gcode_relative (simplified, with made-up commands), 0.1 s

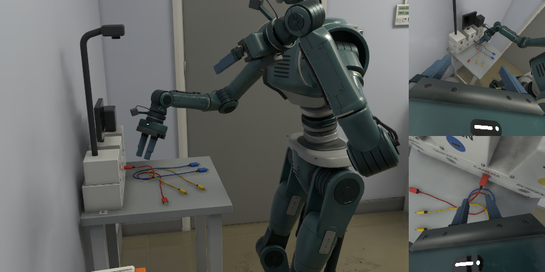R 541 -187 82, 38 25 -89, 56 -83 0, 37. L 316 280 447, 45 -74 -50, -84 -54 3, 110. Base. Camera 554 1237 576, -15 -94 -29, -99 17 -2

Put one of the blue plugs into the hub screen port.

T1 G91 G1 X-3.8 Y-1.1 Z0.2 A0.0 B-0.1 C3.9 S36.9
